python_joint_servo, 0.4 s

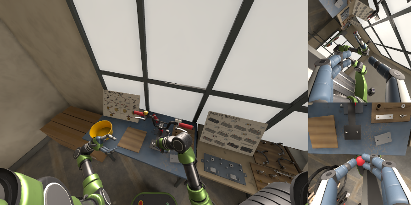R joints -21 -10 138 32 -92 134, 378 -47 1033, 17 7 -98, -24 -97 -11, 11, tips 0 -15 145, 12 13 146, -12 14 146. L joints 42 2 81 120 -105 148, 396 255 1056, -8 -99 9, 72 0 69, 40, tips 0 29 146, 12 -28 147, -12 -28 146. Torso joints 693. Base. Camera 105 -5 1704, 72 1 -69, 1 -100 0
right.servo_j([-0.366, -0.168, 2.416, 0.554, -1.609, 2.339])
right.gripper.move(0.011)
right.move_thumb(0.000, -0.015, 0.145)
right.move_index(0.012, 0.013, 0.146)
right.move_middle(-0.012, 0.014, 0.146)
left.servo_j([0.734, 0.036, 1.418, 2.095, -1.841, 2.587])
left.gripper.move(0.040)
left.move_thumb(0.000, 0.029, 0.146)
left.move_index(0.012, -0.028, 0.147)
left.move_middle(-0.012, -0.028, 0.146)
torso.move(0.693)
base.move(0.000, 0.000, 0.000)

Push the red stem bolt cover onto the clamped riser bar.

right.servo_j([-0.364, -0.168, 2.416, 0.555, -1.610, 2.338])
right.gripper.move(0.000)
right.move_thumb(0.000, -0.005, 0.141)
right.move_index(0.012, 0.005, 0.143)
right.move_middle(-0.012, 0.008, 0.144)
left.servo_j([0.732, 0.036, 1.420, 2.095, -1.840, 2.588])
left.move_index(0.012, -0.028, 0.146)
left.move_middle(-0.012, -0.027, 0.146)
base.move(0.092, 0.042, -0.032)
